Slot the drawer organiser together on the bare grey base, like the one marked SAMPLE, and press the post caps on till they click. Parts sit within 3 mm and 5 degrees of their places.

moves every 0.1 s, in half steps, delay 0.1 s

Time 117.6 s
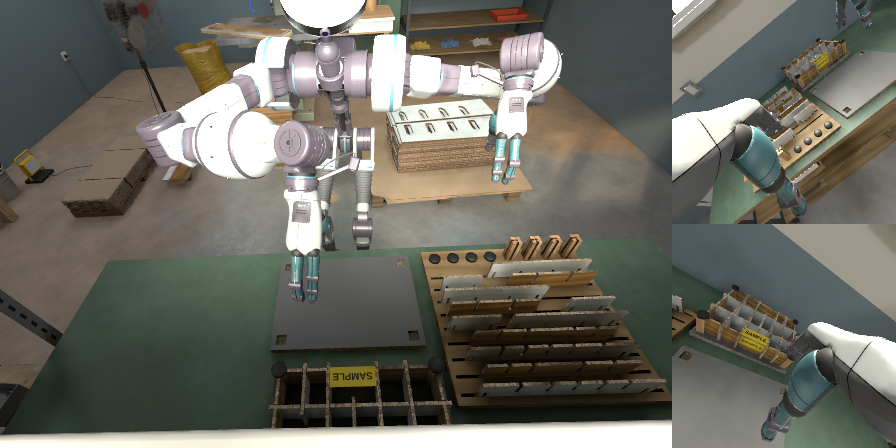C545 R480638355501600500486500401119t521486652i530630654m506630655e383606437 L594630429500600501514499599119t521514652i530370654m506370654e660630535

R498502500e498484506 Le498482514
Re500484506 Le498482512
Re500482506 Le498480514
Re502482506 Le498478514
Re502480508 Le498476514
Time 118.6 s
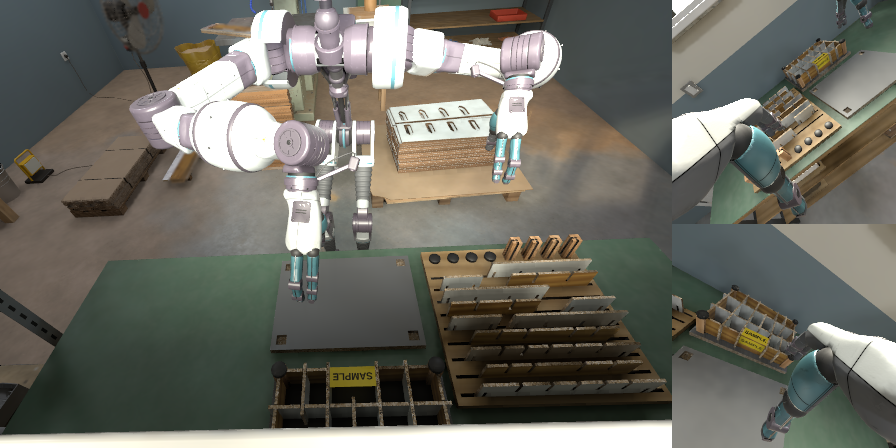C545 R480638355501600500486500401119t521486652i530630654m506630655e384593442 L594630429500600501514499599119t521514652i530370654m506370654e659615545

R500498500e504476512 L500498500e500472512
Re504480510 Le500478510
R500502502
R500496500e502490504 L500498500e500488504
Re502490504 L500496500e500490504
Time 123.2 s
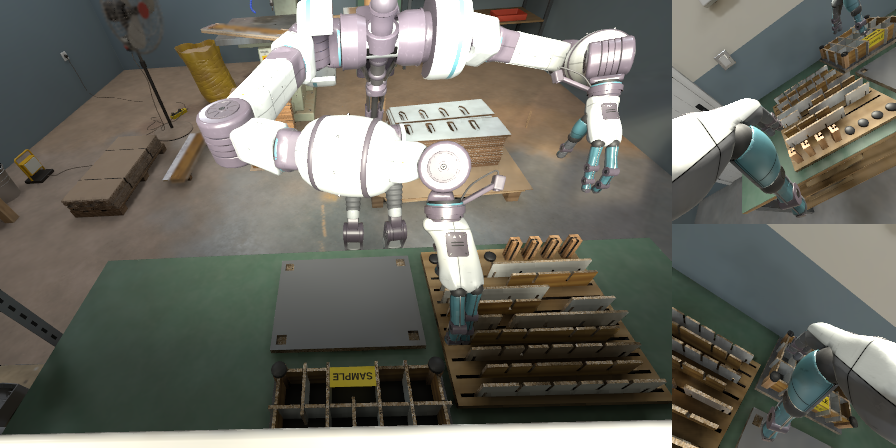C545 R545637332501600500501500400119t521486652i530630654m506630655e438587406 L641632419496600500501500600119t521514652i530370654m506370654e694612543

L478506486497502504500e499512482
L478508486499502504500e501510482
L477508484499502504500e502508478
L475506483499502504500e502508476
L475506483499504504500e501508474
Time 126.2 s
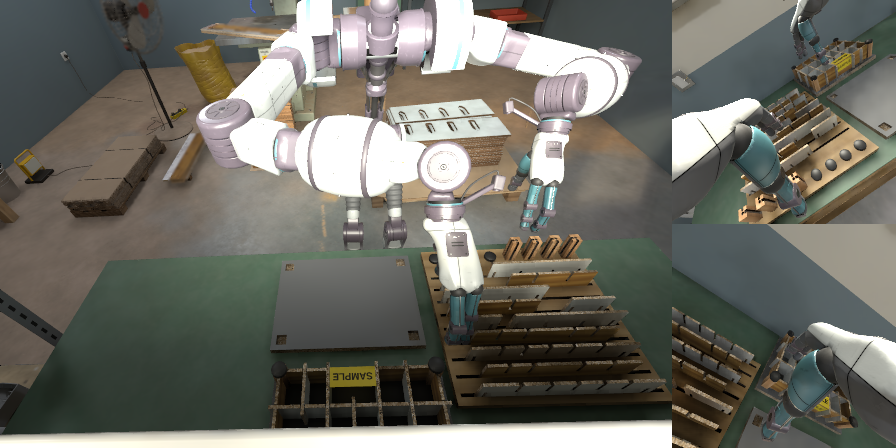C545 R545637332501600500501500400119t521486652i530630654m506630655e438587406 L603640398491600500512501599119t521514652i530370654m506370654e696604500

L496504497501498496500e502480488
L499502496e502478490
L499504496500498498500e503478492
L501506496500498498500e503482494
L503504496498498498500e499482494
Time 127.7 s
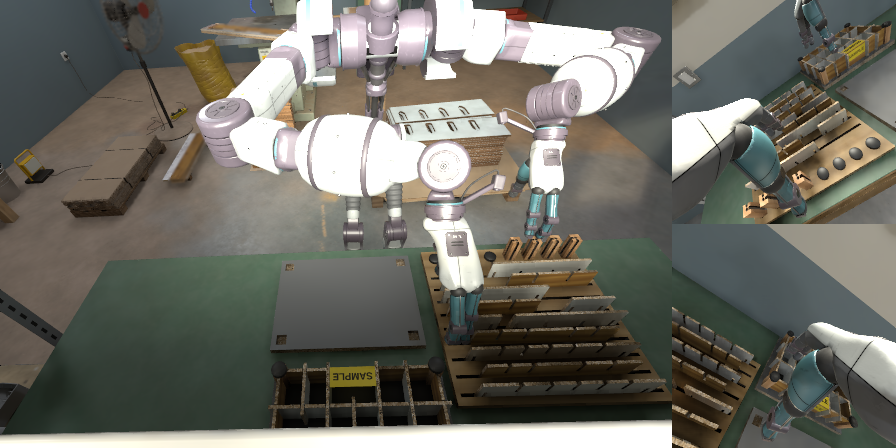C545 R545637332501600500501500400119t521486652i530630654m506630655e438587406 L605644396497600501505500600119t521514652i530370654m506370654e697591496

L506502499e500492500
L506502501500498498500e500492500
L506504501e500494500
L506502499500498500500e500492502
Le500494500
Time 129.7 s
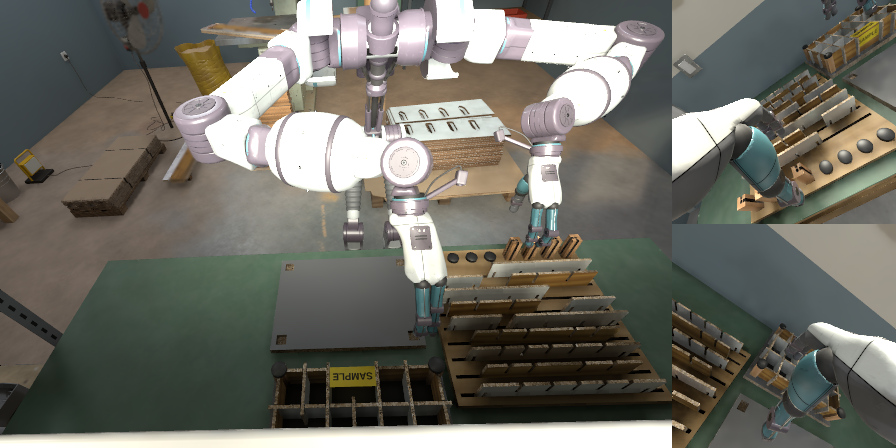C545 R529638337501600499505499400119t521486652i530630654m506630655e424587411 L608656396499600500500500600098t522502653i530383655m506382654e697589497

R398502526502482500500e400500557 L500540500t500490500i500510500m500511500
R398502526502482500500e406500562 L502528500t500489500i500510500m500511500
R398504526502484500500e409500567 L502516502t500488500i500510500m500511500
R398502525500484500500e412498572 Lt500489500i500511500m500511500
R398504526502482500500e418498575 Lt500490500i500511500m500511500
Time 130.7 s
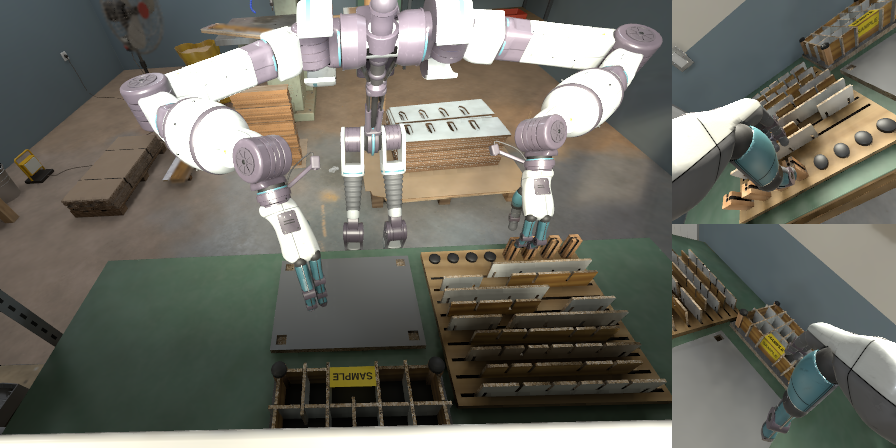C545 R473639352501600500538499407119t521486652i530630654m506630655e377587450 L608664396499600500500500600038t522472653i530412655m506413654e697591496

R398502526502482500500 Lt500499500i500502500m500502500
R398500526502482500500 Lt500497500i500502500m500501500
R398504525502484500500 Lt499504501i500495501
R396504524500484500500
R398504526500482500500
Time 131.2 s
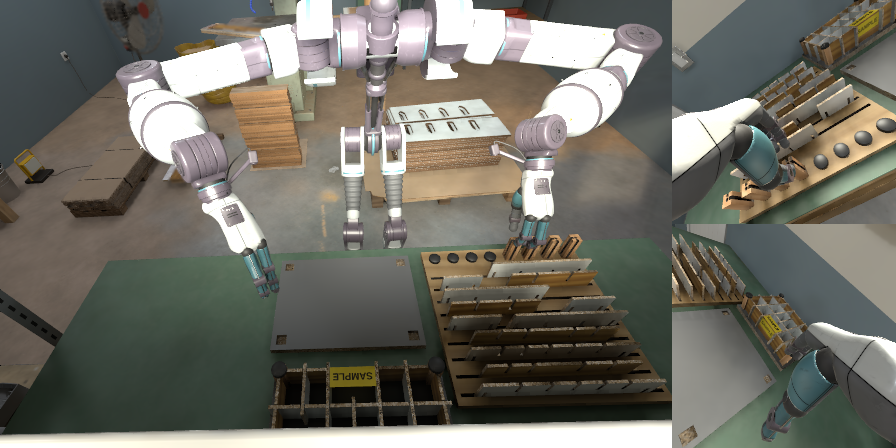C545 R446640360500600500552500415119t521486652i530630654m506630655e365586472 L608664396499600500500500600032t522469653i530416654m506415654e697591496

R398502526502482500500
R398504526502484500500
R398504526502484500500
R398504526502482500500
R398506526500482500500
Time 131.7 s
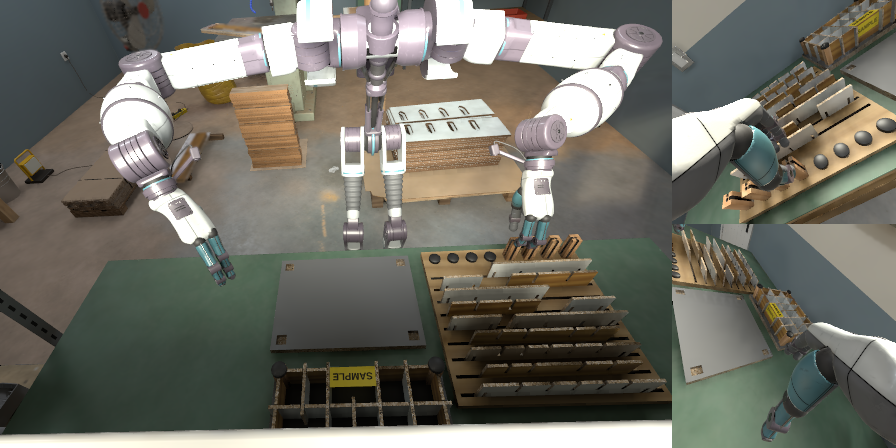C545 R415641368500600500567500426119t521486652i530630654m506630655e358585492 L608664396499600500500500600034t521470653i530415654m506415654e697591496

R398506525500484500500
R400510527502486502500
R409512522502488502500
R421516520502492500500
R445520515
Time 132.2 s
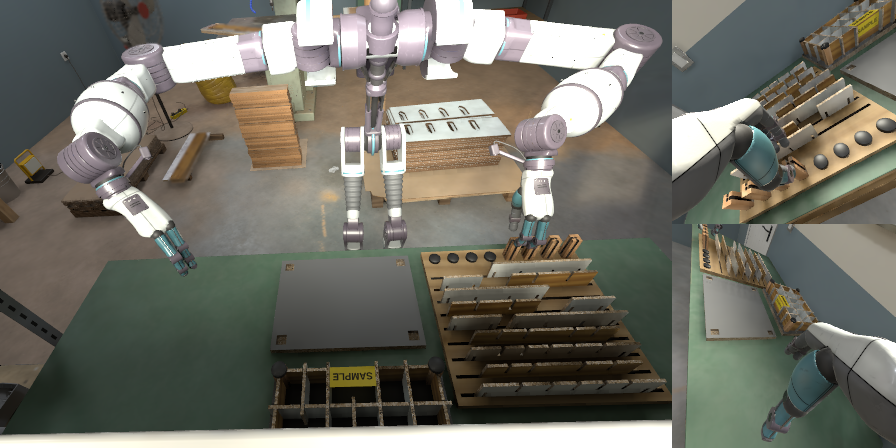C545 R392643375500600500575500434119t521486652i530630654m506630655e356584500 L608664396499600500500500600034t521470653i530415654m506415654e697591496

R468520509
R487512502500500502500
R498504500
hold
hold
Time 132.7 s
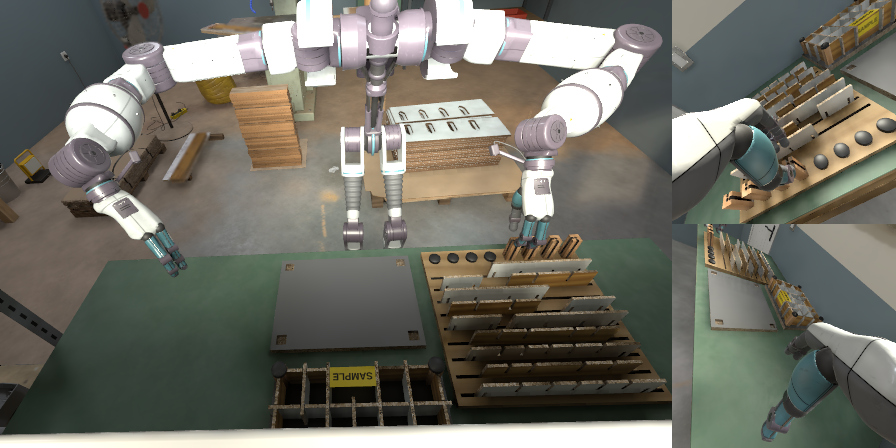C545 R385647376500600500576500435119t521486652i530630654m506630655e356584502 L609664396499600500500500600034t521470653i530415654m506415654e697591496

L502514500
L504526503
R500500500 L506536503
L506538503
L502534502
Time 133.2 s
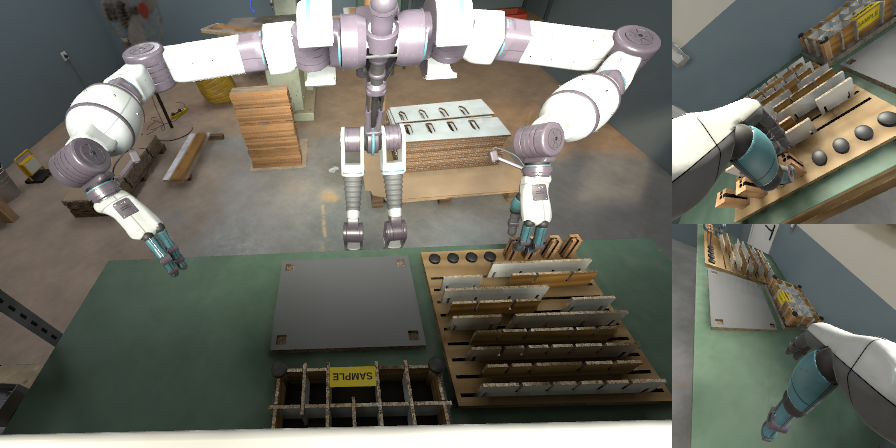C545 R385647376500600500576500435119t521486652i530630654m506630655e356584502 L609670396499600500500500600034t521470653i530415654m506415654e697593496

L500526502t500498500i500501500m500501500
L500514500t500495500i500504500m500504500
hold
Lt500496500i500505500m500504500
Lt500497500i500505500m500504500
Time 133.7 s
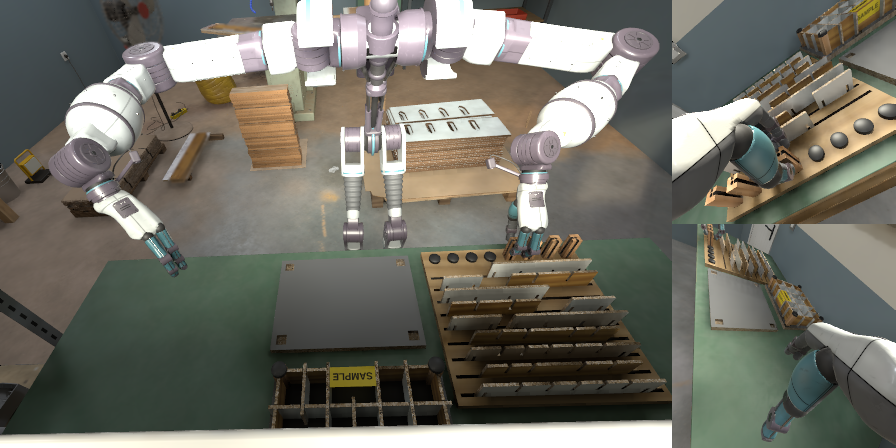C545 R385647376500600500576500435119t521486652i530630654m506630655e356584502 L609675397499600500500500600025t522465653i530419654m506419654e697594496

Lt500497500i500505500m500504500
Lt500497500i500505500m500504500
Lt500501500i500499500m500501500
Lt500495499i500503499
Lt501488497i500507498m500502499
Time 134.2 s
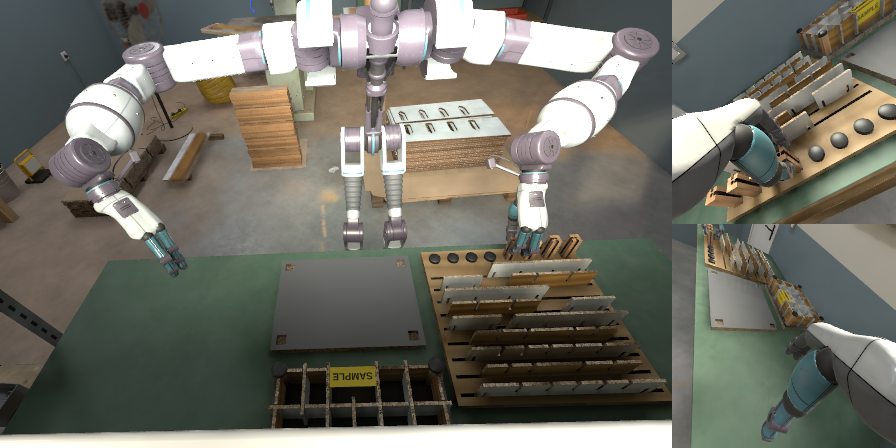C545 R385647376500600500576500435119t521486652i530630654m506630655e356584502 L609675397499600500500500600022t521465653i530422655m506422655e697594496

L500498500t501483495i500511497m500504498
L500482500m500505498
L500458500i500511497m500506498
L500428500
L494408501t502485496
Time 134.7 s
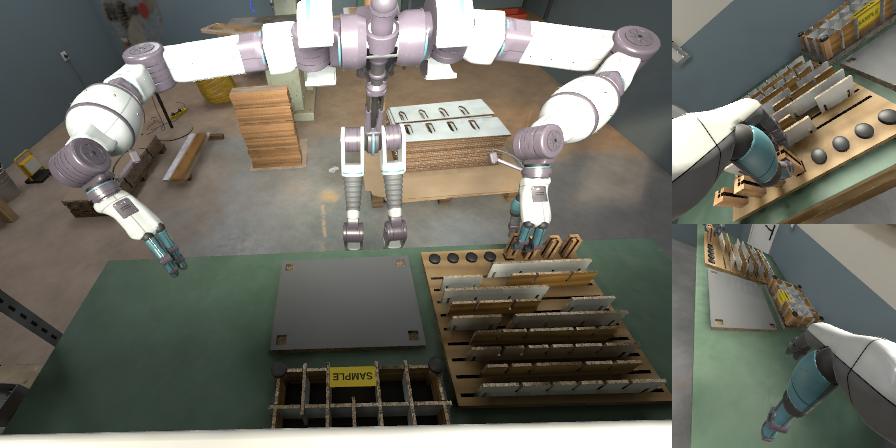C545 R385647376500600500576500435119t521486652i530630654m506630655e356584502 L610666396499600500500500600019t521462653i530423655m506422654e697592497

L465408500
L434424496e486502441
L402456493
L384482491
L375500494
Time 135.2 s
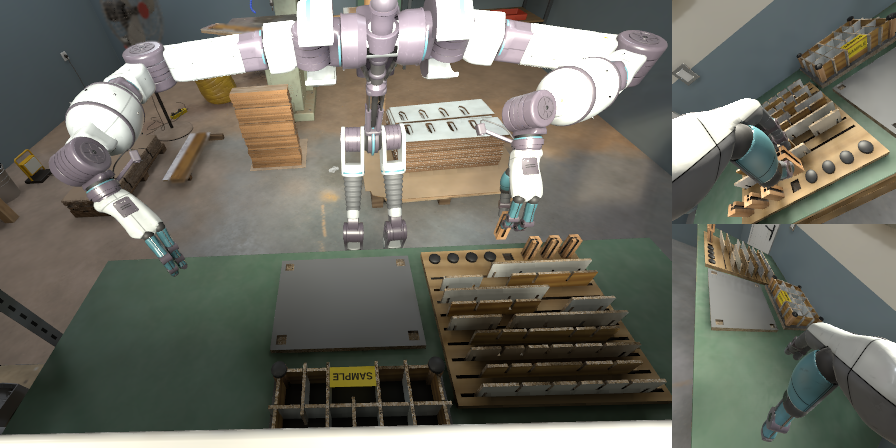C545 R385647376500600500576500435119t521486652i530630654m506630655e356584502 L590650396499600500500500600018t521462653i530423655m506423654e692595480

L373500494e435542364
L373500496e424536367
L374498498e415536373
L375500496e404536379
L377504496e396534386
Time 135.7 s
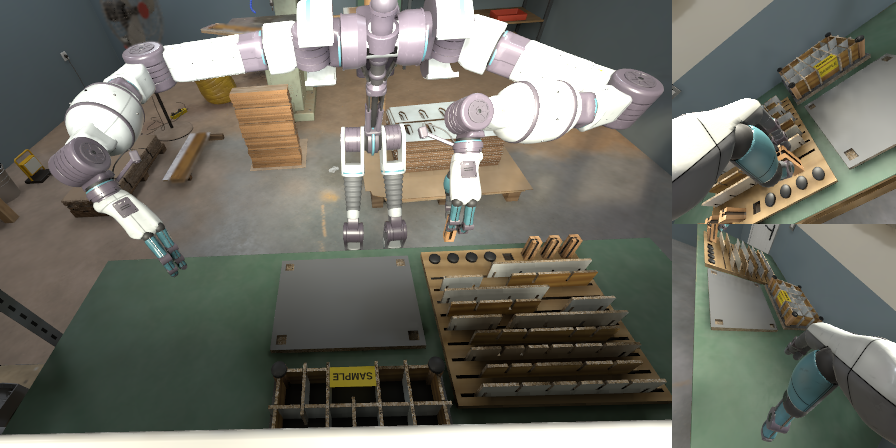C545 R385646376500600500576500435119t521486652i530630654m506630655e356584502 L560650395499600500500500600018t521462653i530423655m506423654e675603452

L385506494e398528401
L399514496e406528422
L431534498e435530456
L464552500e466532486
L487564502e489536504
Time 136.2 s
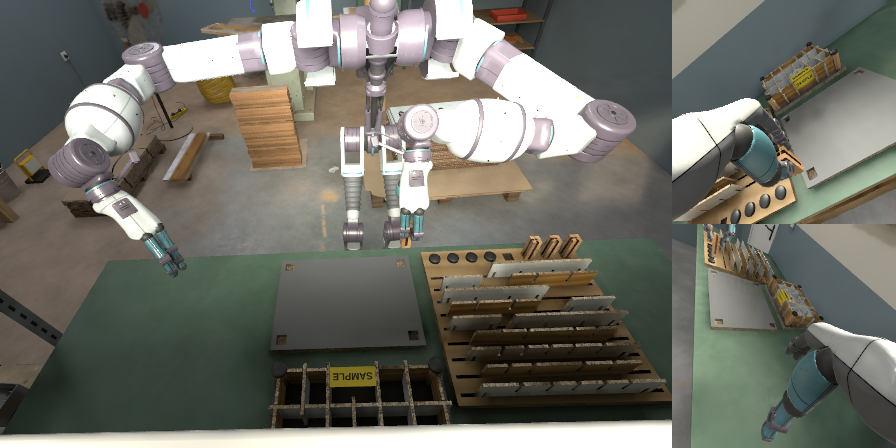C545 R385647376500600500576500435119t521486652i530630654m506630655e356584502 L534657395500600500500500600018t521462653i530423655m506423654e649614428

L500562500e500532512
L502552498e504526513
L500540500e504518511
L500522502
hold
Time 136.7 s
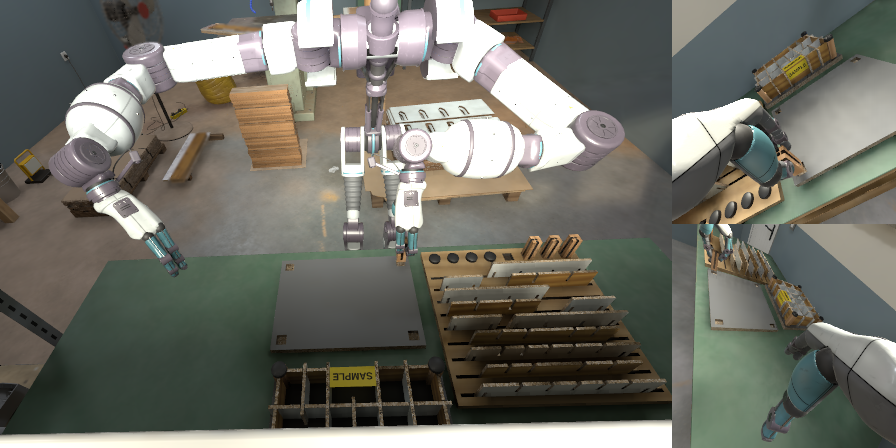C545 R385647376500600500576500435119t521486652i530630654m506630655e356584502 L533669395500600500500500600018t521462653i530423655m506423654e649619431

hold
hold
L500506498498496502500
L500510498496494501500
L502514498
L502514500
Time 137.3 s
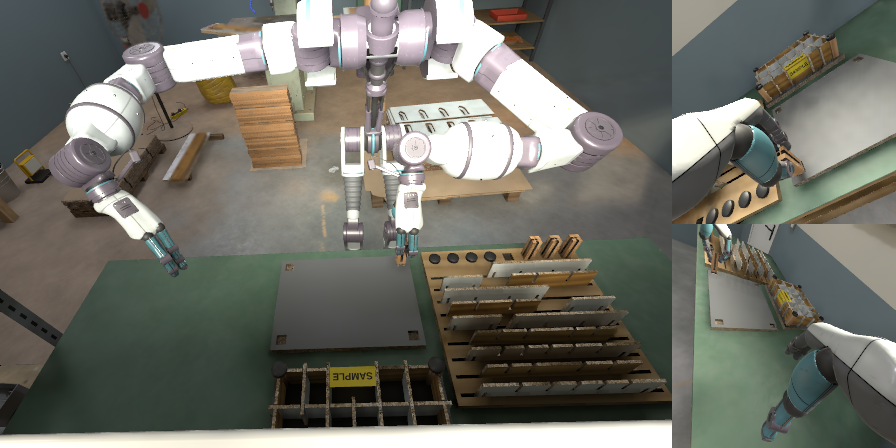C545 R385647376500600500576500435119t521486652i530630654m506630655e356584502 L533670395499600499498501600018t521462653i530423655m506423654e649621431

L500514500
L500514500
L500514500
L500512500
L500508500
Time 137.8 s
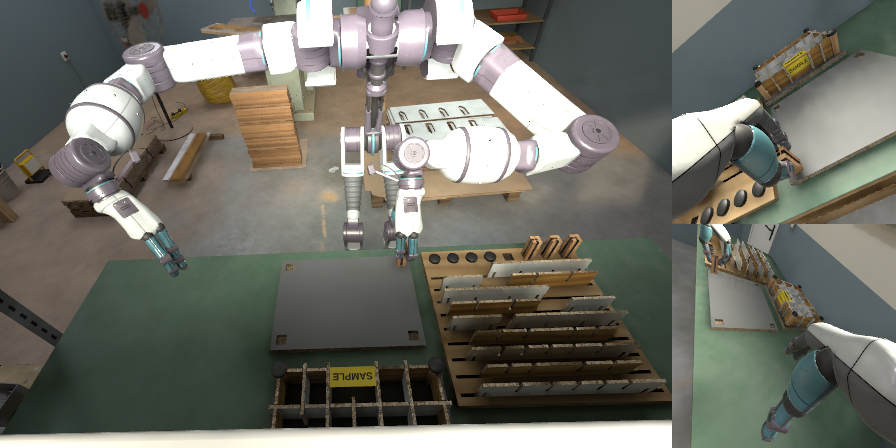C545 R385647376500600500576500435119t521486652i530630654m506630655e356584502 L534674395499600498497502600018t521462653i530423655m506423654e649623432

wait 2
L500502498t502488497i499508497m500504498
Lt501496499i500503499m500501499
Lt500501500i500499500m500499500
hold
Lt500501500i500499500m500499500
Li500499500m500499500
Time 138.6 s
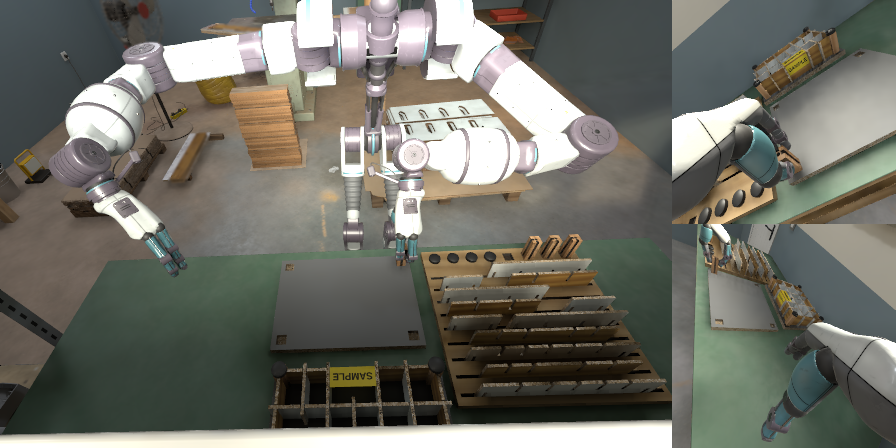C545 R385647376500600500576500435119t521486652i530630654m506630655e356584502 L534675394499600498497502600022t521464653i530422655m506421654e649624433

Lt500503500i500497500m500497500
Lt500506500i500493500m500494500
Li500494500
Lt500502500
L500496500
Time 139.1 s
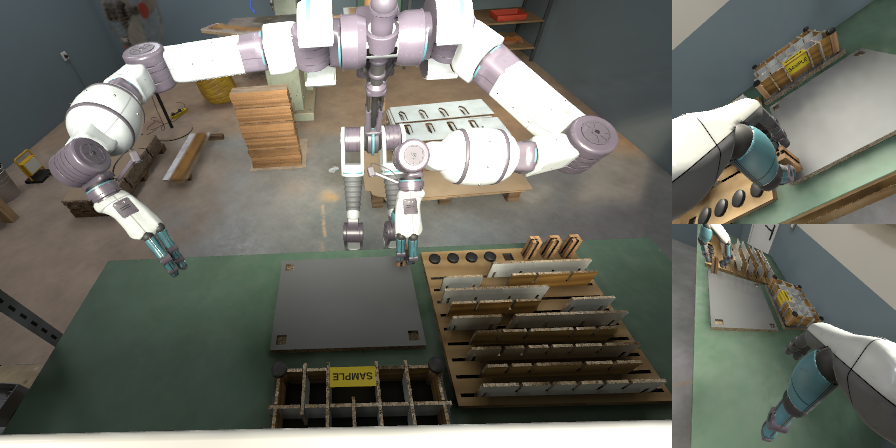C545 R385647376500600500576500435119t521486652i530630654m506630655e356584502 L534675394499600498497502600034t521470653i530415655m506415654e649624433

L500482500
L502462500e501478492
L508436501e508464491
L524422502e521456498
L562440503e558456531
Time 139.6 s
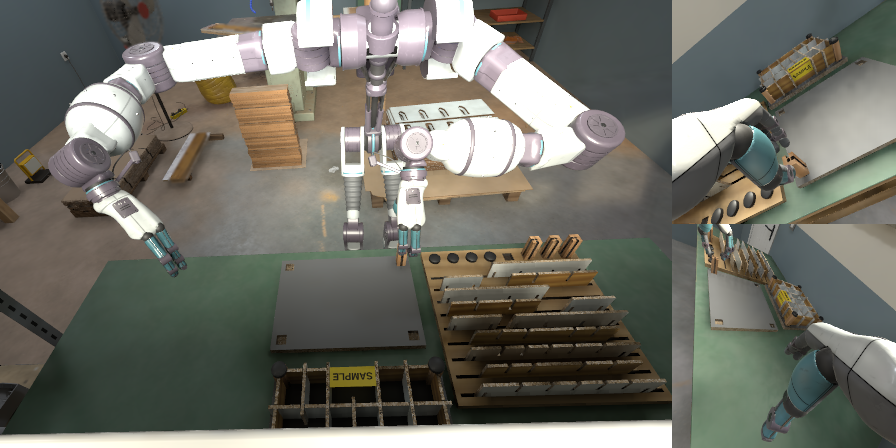C545 R385647376500600500576500435119t521486652i530630654m506630655e356584502 L536662394499600498497502600033t521469653i530415655m506415654e651617431

L601468504e593458569
L621486503e607460596
L625498506502502500500e605462608
L623502506e595460615
L621500503e586456619
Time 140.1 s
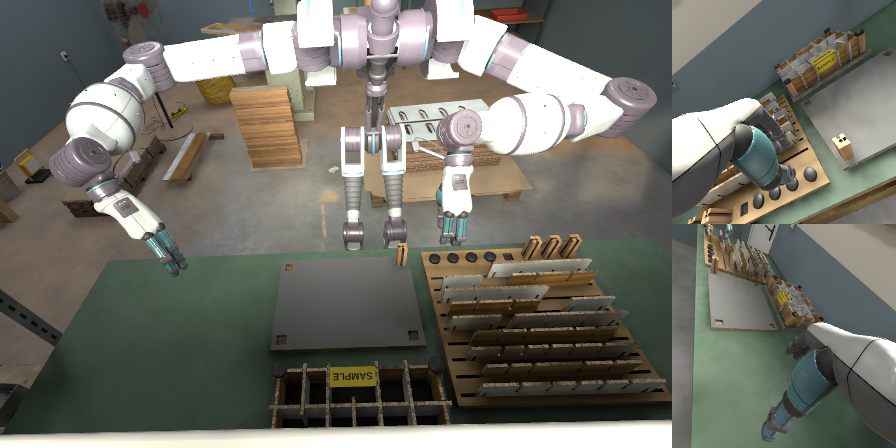C545 R386647376500600500576500435119t521486652i530630654m506630655e356584502 L567658395499600499498501600033t521469653i530415655m506415654e678606456

L621498503e576452623
L623500506e563452623
L623500504502502500500
L623500504
L621498503
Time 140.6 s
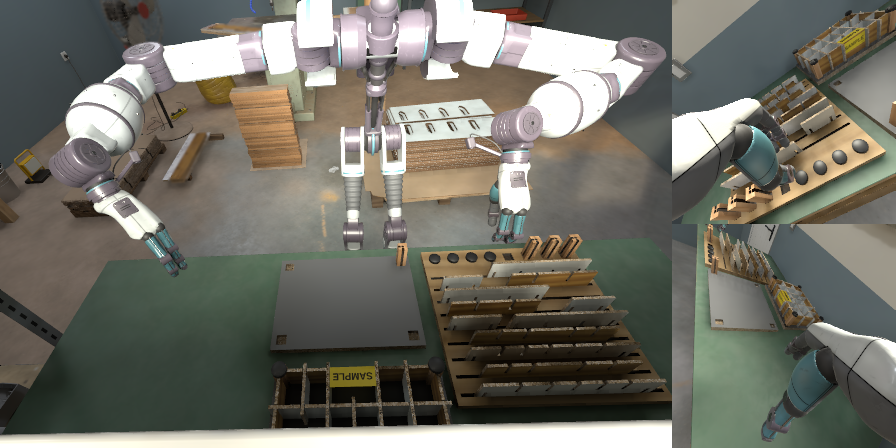C545 R385647376500600500576500435119t521486652i530630654m506630655e356584502 L596658396499600500499500600033t521469653i530415655m506415654e693596482

L621500505500500498500
L619504505
L615506504
L595520503
L571532502500500500500
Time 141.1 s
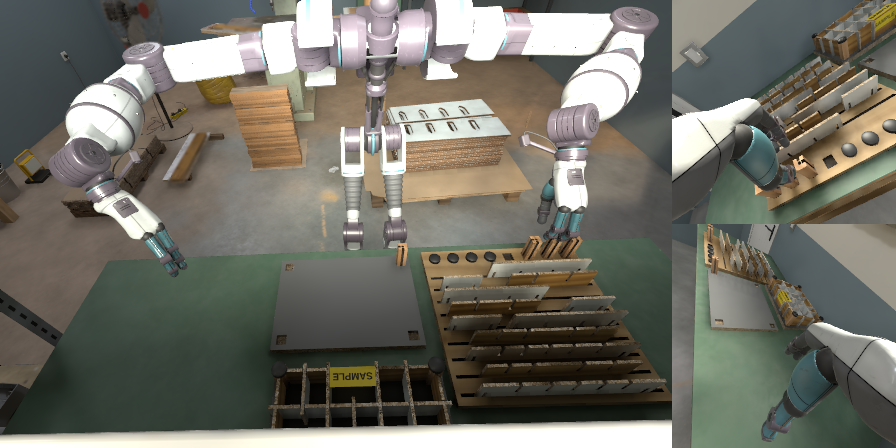C545 R385646376500600500576500435119t521486652i530630654m506630655e356584502 L630660396499600500500500600033t521469653i530415655m506415654e700583513

L538538501
L513534498
L500520500
hold
hold
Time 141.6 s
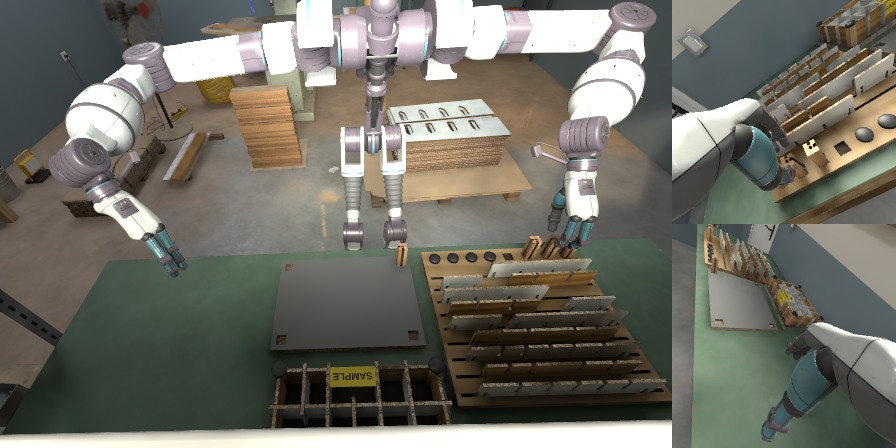C545 R385647376500600500576500435119t521486652i530630654m506630655e356584502 L635667396499600500500500600033t521469653i530415655m506415654e700583514

hold
hold
hold
L498500498
hold
L498500500
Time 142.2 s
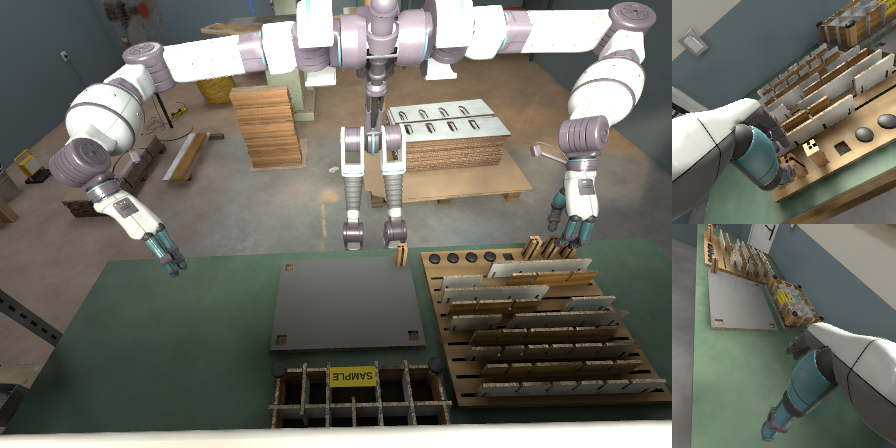C545 R385647376500600500576500435119t521486652i530630654m506630655e356584502 L635667396499600500500500600033t521469653i530415655m506415654e700583514

hold
hold
hold
L502518502502500500500
L503534505
L504538503
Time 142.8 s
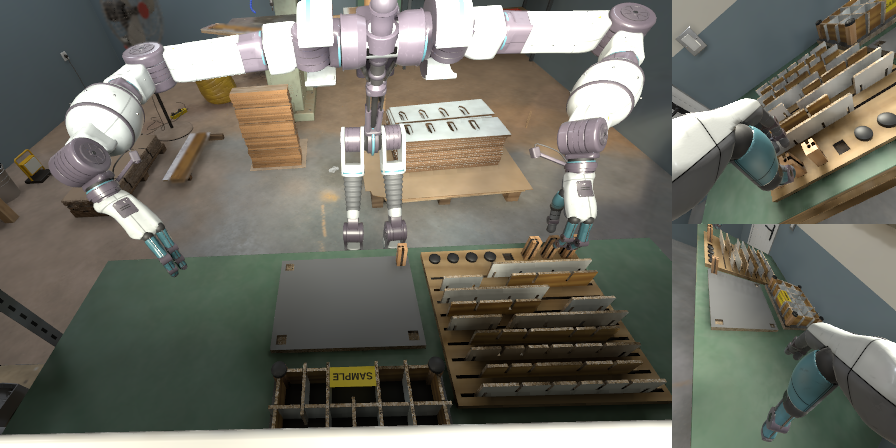C545 R385647376500600500576500435119t521486652i530630654m506630655e356584502 L635670397499600501500499600033t521469653i530415655m506415654e700584513

L502530500t500498500i500502500m500501500
L500518500t500495500i500506500m500504500
L500506500
Lt500496500i500506500m500504500
Lt500497500i500506500m500505500
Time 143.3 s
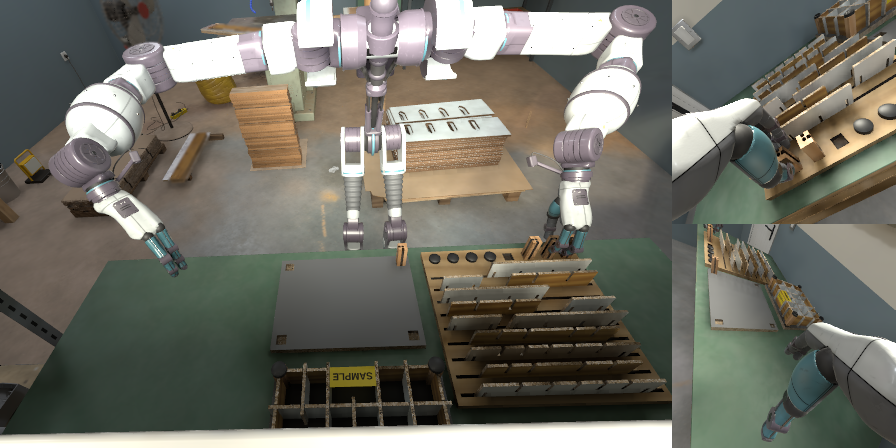C545 R385647376500600500576500435119t521486652i530630654m506630655e356584502 L635675397499600501500499600024t521465653i530421655m506419654e700585512

Lt500497500i500506500
Lt500502500i500501499m500505500
Lt500498500i499503499m500501500
Lt501491498i499507498m500501499
Lt501483496i499510497m500502498
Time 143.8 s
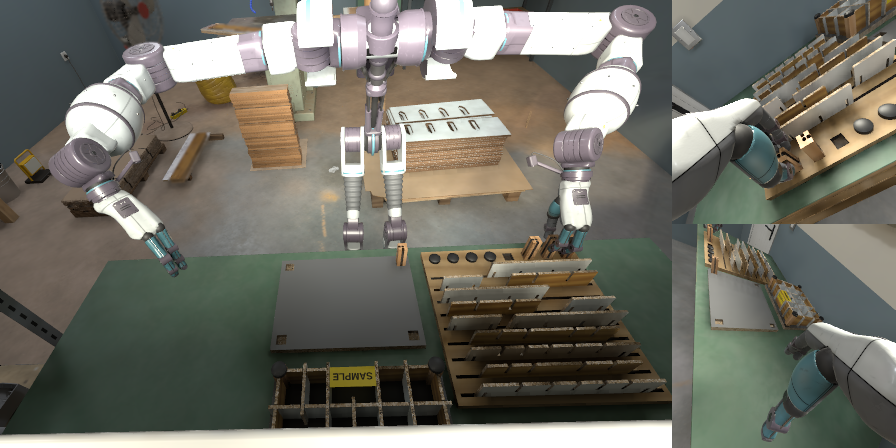C545 R385647376500600500576500435119t521486652i530630654m506630655e356584502 L635674397499600501500499600021t521465653i530424655m506423655e700584512

L500498500t502482495i500511496m500504498
L500482500i500512496
L500460500m501505499
L500430500
L496408497
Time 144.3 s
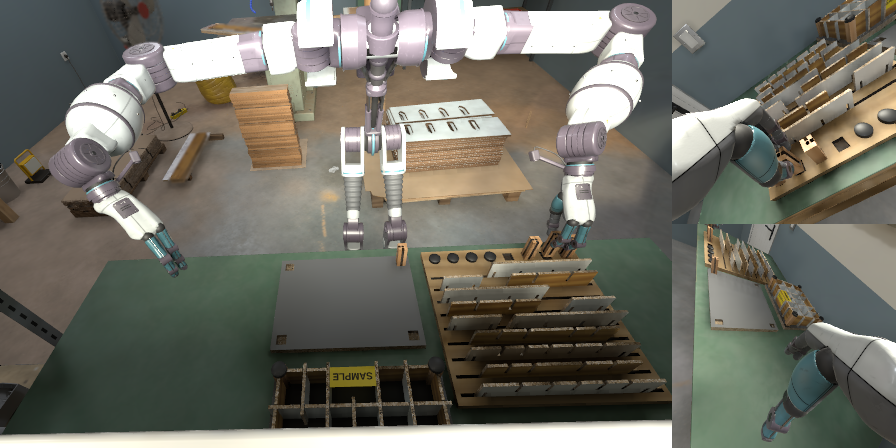C545 R385647376500600500576500435119t521486652i530630654m506630655e356584502 L635669397499600501500499600019t521463653i530424655m506423654e700583514

L472408485500504500500
L444422470502512500500
L417454451502526500500e494524420
L401482440500538500500e487530400
Re498494498 L390496434500548500500
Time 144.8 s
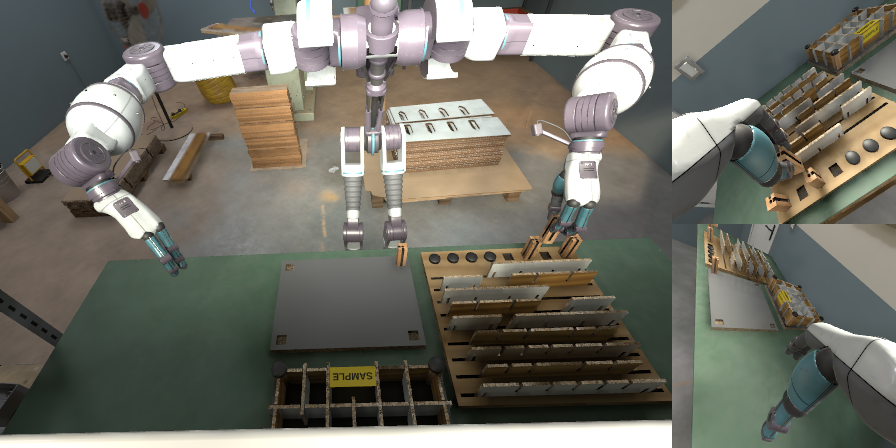C545 R385647376500600500576500435119t521486652i530630654m506630655e356584502 L619649388499600501517499599019t521463653i530424655m506423654e698586501

L390502436500550500500
L392498436498548502500
L393502440500548502500
L393500438500550500500
L393500438498550500500
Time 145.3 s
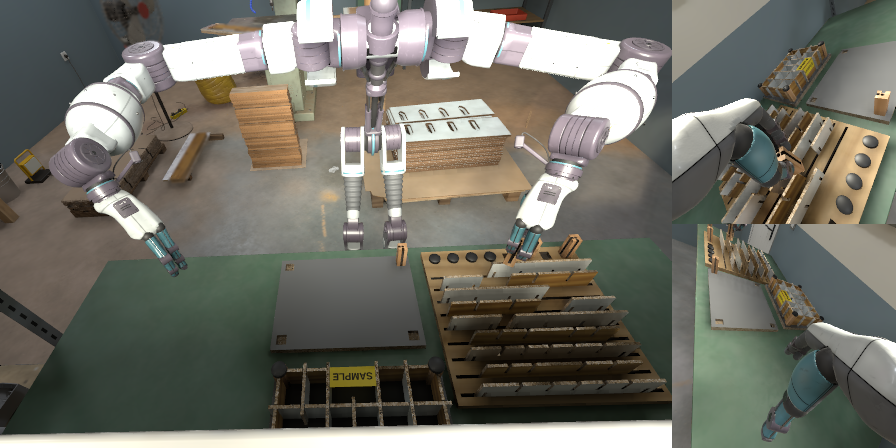C545 R385647376500600500576500435119t521486652i530630654m506630655e356583502 L592650373500600501556499583019t521463653i530424655m506423654e691593476

L393500438498548502500
L393500438500548502500e428520390
L393500438500548502500e420516390
L393500438498550502500e411516395
L393502438498550500500
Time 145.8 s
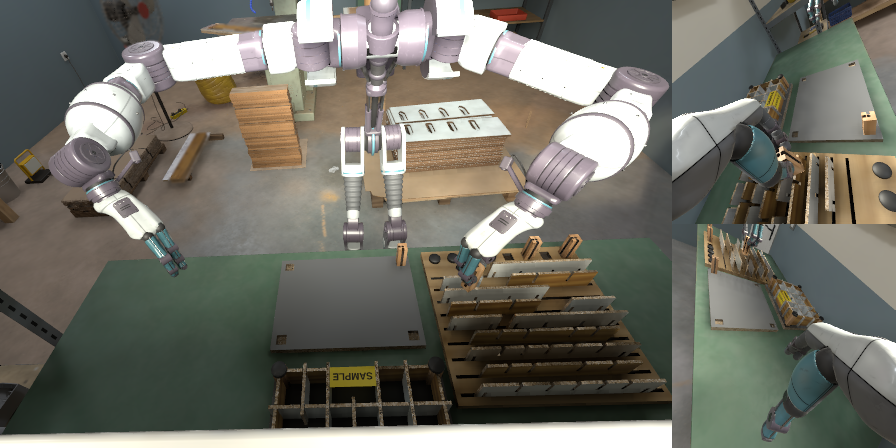C545 R385647376500600500576500435119t521486652i530630654m506630655e356583502 L560650355500600501590500545019t521463653i530424655m506423655e667601440

L395500439498548500500
L402508446500544500500
L413516452500538502500
L443534467498530502500e427516454
L471554483498522500500
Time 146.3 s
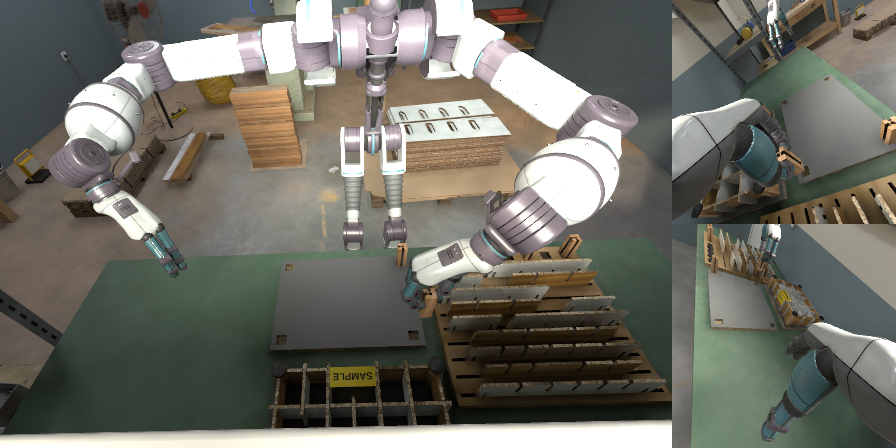C545 R385647376500600500576500435119t521486652i530630654m506630655e356583502 L537652342499600501600501509019t521463653i530424655m506423655e643605422

L493560495498512500500
L500562500498506500500
L502552500
L500538500
L500520500
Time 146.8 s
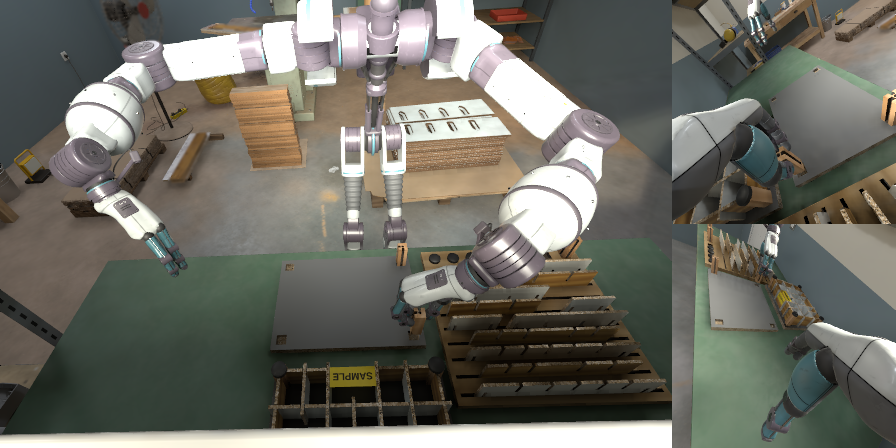C545 R386647376500600500576500435119t521486652i530630654m506630655e356583502 L535668341500600500600500501019t521463653i530424655m506423655e635613420

hold
L500498500
Li500511497m500506498
hold
hold
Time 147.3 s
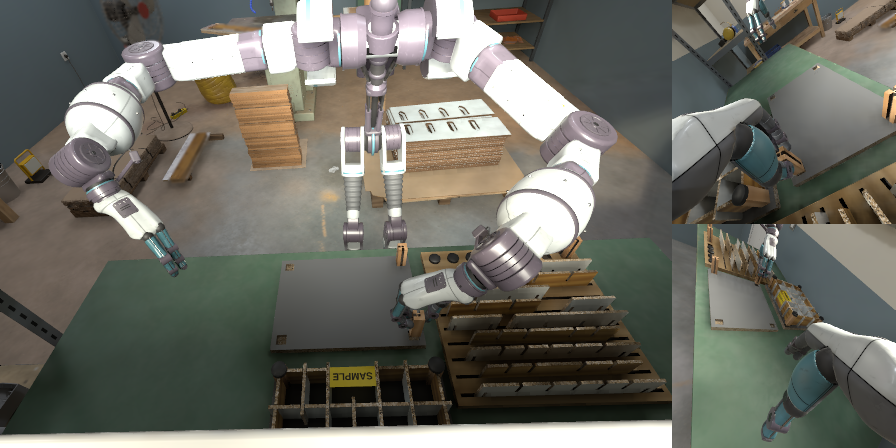C545 R385647376500600500576500435119t521486652i530630654m506630655e356583502 L535669341500600500600500501019t521463653i531424655m506423655e635613420

L498504498500494500500
L496510497498490498500e504496501
L496514497e504498501
L498512498e502502500
L500516500e500506502
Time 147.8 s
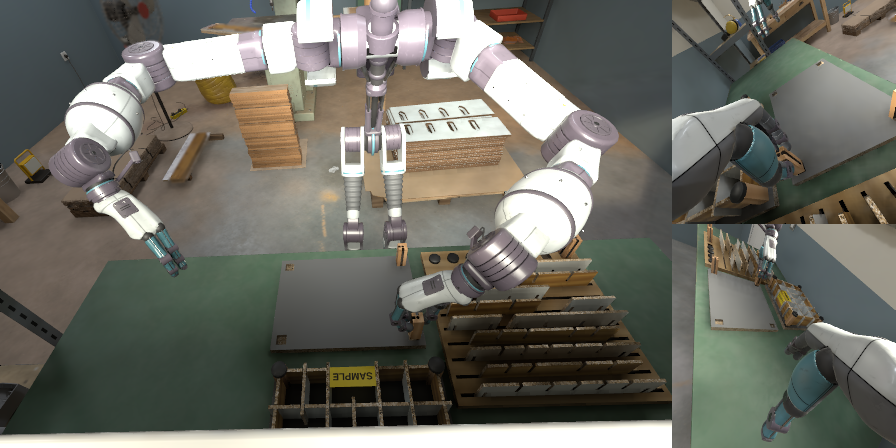C545 R385647376500600500576500435119t521486652i530630654m506630655e356583502 L534672340501600500600499505019t521463653i531424655m506423655e635614420

L500514500
L500514500
L500514500
hold
hold
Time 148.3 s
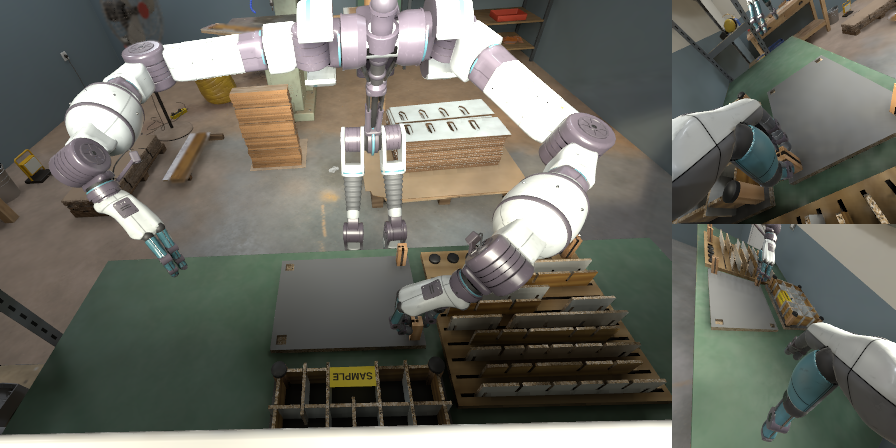C545 R385647376500600500576500435119t521486652i530630654m506630655e356583502 L534675340501600499600499505018t521463653i531424655m506423655e635615420

hold
Lt501492498i499506498m500503498
Lt501500500i500501500m500501500
Lt500501500i500499500m500499500
hold
Lt500500499i500499500m500498500
Lt500501500i500499500
Lt500504500i500494500m500495500
Lt500506500i500491499m500494500
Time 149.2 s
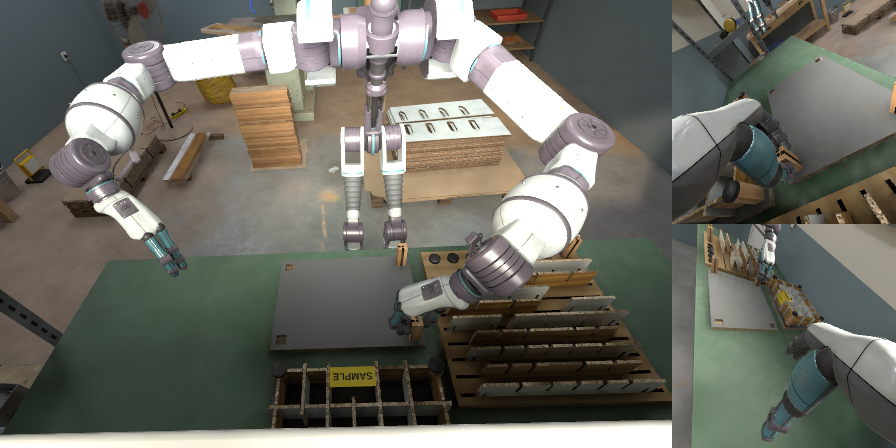C545 R385647376500600500576500435119t521486652i530630654m506630655e356583502 L534675340501600500600499505024t521466653i531422655m506421655e635615420

Lt500504500i499493499
Lt500501500i499497500
L500490500t500499500
L500472500
L504448503500496500500
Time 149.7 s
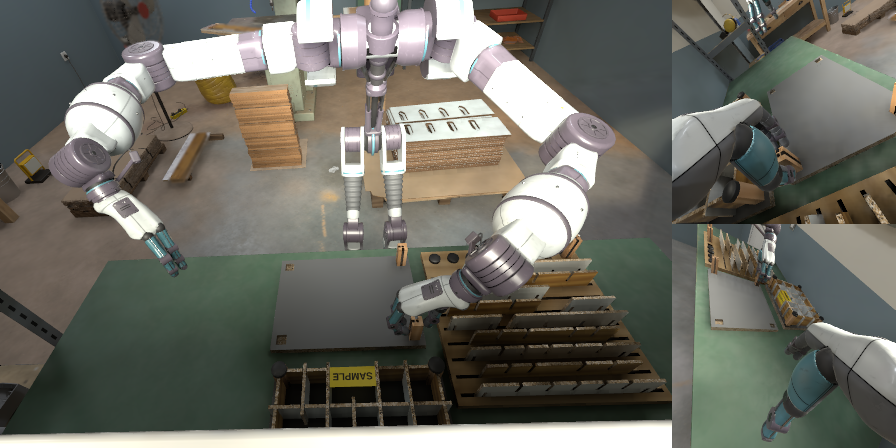C545 R385647376500600500576500435119t521486652i530630654m506630655e356583502 L534673340501600500600499505034t521470653i530415655m506415655e635614420

L511426508500492500500
L527428517500478500500e549460519
L547454531500460500500e578466542
L560480537500446502500e591476559
L562494539500442502500
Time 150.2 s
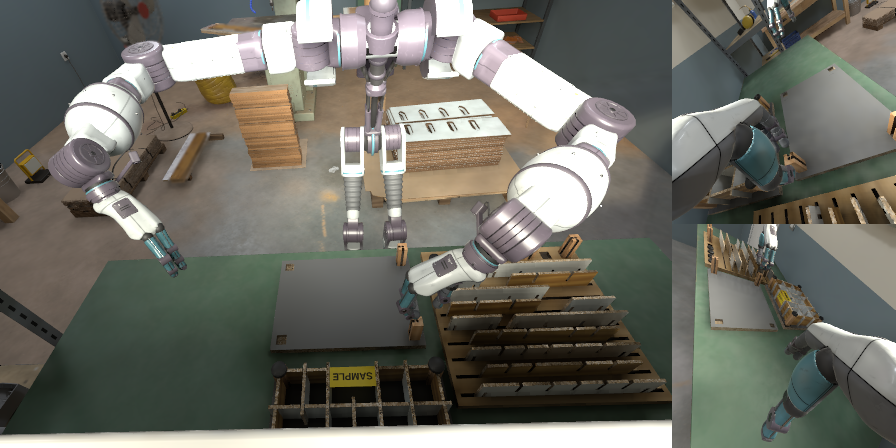C545 R385647376500600500576500435119t521486652i530630654m506630655e356583502 L542659345501600499596499528034t521469653i530415655m506415655e651606428

L558496537502440502500
L553498536502440500500
L553500536500440500500
L555500536500438500500
L556502536500438500500
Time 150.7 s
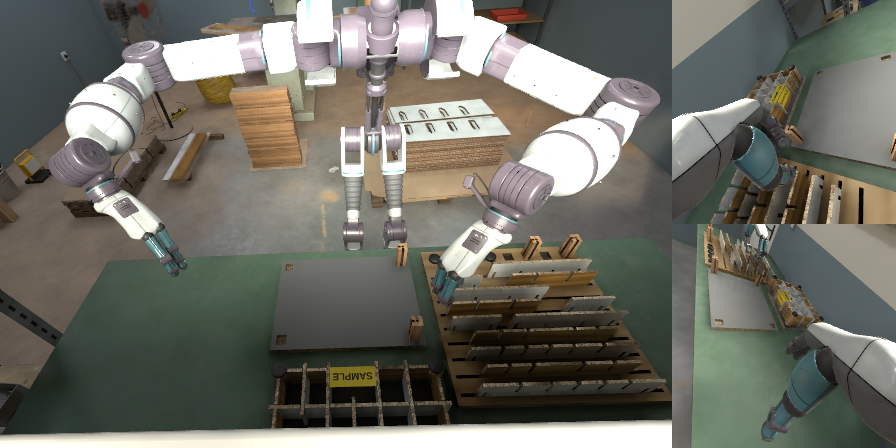C545 R385647376500600500576500435119t521486652i530630654m506630655e356583502 L557658355501600500566500575034t521469653i530415655m506415655e668603443

L555500536500440500500e533496540
L555500534500440500500e527496533
L555500534502440500500e521500528
L555504536502438500500e516506523
L555500536500438498500e511504518
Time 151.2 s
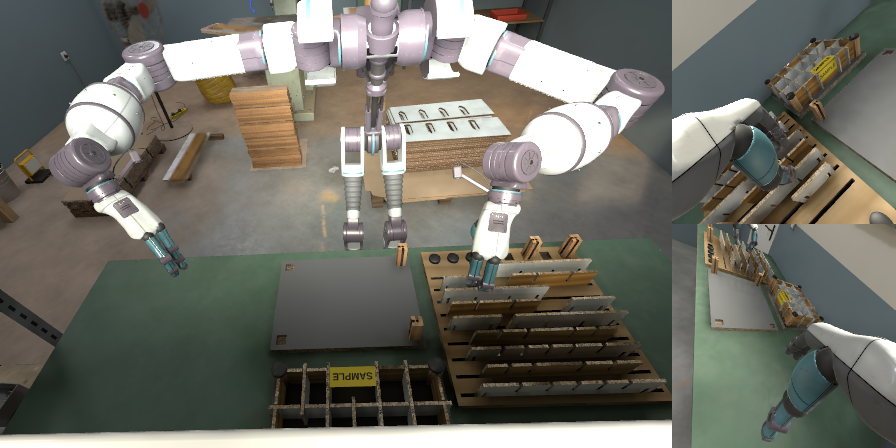C545 R385647376500600500576500435119t521486652i530630654m506630655e356583502 L571658363500600500521500598034t521469653i530415655m506415655e675603451

L555500536502440498500e508504514
L555500536502440498500e505504509
L555504536502438498500e501506504
L555502536502438498500e498504500
L555502536502440498500
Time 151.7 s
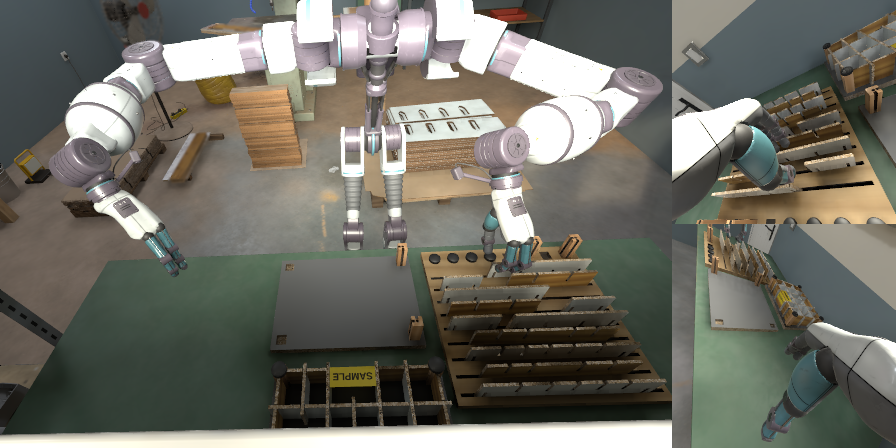C545 R385647376500600500576500435119t521486652i530630654m506630655e356583502 L586658373499600499464500593034t521469653i530415655m506415655e678604456

L555502536502440498500
L555502536502438498500
L555504536504438499500e496508497
L551502533504442499500e499494496
L549500531505446497500e503470492
